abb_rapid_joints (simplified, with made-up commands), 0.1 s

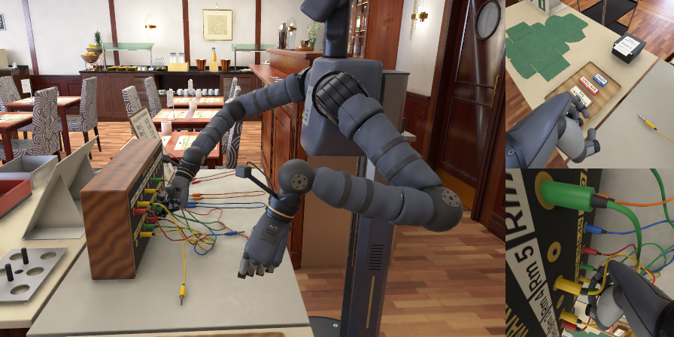R joints 68 22 -102 85 -124 23 13, 585 81 149, 45 89 -11, 1 -12 -99, 0, tips 12 38 106, 18 59 108, 6 45 63, -10 43 56, -22 42 51. L joints -43 36 46 133 50 -82 81, 301 446 189, 26 -50 -82, -31 -85 42, 11, tips 18 -29 107, 18 -66 107, 6 -43 74, -10 -41 66, -21 -39 60. Torso joints 789. Camera 294 1161 635, -1 -95 -31, -100 0 1
T_ROB_R: MoveAbsJ [68.2,22.3,-101.6,84.5,-123.8,23.0,13.4], v10, fine, tool0;
T_ROB_R: g_MoveTo 0.0;
T_ROB_R: Set_thumb [11.8,37.7,105.9];
T_ROB_R: Set_index [18.2,58.8,107.6];
T_ROB_R: Set_middle [6.1,44.9,63.1];
T_ROB_R: Set_ring [-9.9,42.8,55.6];
T_ROB_R: Set_little [-22.0,42.1,50.5];
T_ROB_L: MoveAbsJ [-43.3,36.3,46.1,132.8,49.6,-82.5,81.2], v10, fine, tool0;
T_ROB_L: g_MoveTo 10.9;
T_ROB_L: Set_thumb [17.5,-28.6,106.5];
T_ROB_L: Set_index [17.5,-65.8,107.4];
T_ROB_L: Set_middle [6.4,-43.2,74.2];
T_ROB_L: Set_ring [-9.7,-40.6,65.6];
T_ROB_L: Set_little [-21.4,-38.8,59.6];
Set_torso [788.7];

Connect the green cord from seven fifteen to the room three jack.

T_ROB_R: MoveAbsJ [68.1,22.8,-101.0,85.8,-124.7,23.9,14.2], v60, fine, tool0;
T_ROB_R: Set_thumb [19.7,56.6,94.2];
T_ROB_R: Set_index [22.3,42.1,97.1];
T_ROB_R: Set_middle [6.1,44.9,63.0];
T_ROB_R: Set_ring [-10.1,42.3,55.9];
T_ROB_R: Set_little [-21.3,41.3,50.9];
T_ROB_L: g_MoveTo 11.0;
T_ROB_L: Set_thumb [17.6,-28.7,106.5];
T_ROB_L: Set_index [17.6,-64.9,107.3];
T_ROB_L: Set_middle [6.4,-43.3,74.4];
T_ROB_L: Set_ring [-9.7,-40.6,65.7];
T_ROB_L: Set_little [-21.2,-38.8,59.6];
